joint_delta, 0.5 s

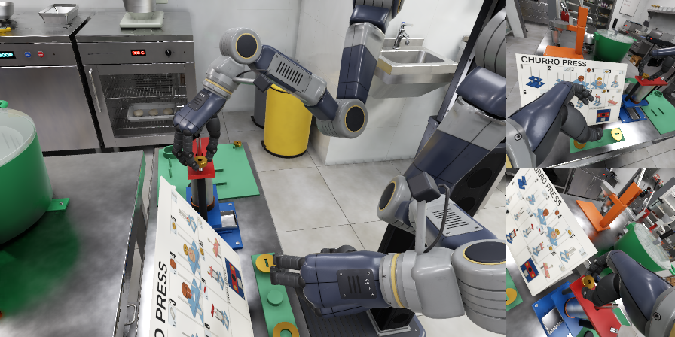R joints -50 40 38 91 -11 -87 -21, 525 21 262, 0 3 -100, 87 50 1, 21, tips 15 28 124, 23 64 126, 6 64 125, -10 43 56, -22 42 51. L joints -1 15 61 106 49 -114 -15, 386 286 251, 7 -74 -67, -100 -9 0, 59, tips 15 -9 124, 23 -84 125, 6 -84 125, -10 -41 66, -21 -39 60. Torso joints 675. Base. Camera 532 580 643, -17 -79 -59, -98 18 4

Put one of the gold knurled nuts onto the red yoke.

R488498490490452516551485t502518495i499490497m500491497r500500500l500500500 L500500500499499500500499t500501500i500500500m500499500r500500500l500500500 B500500500
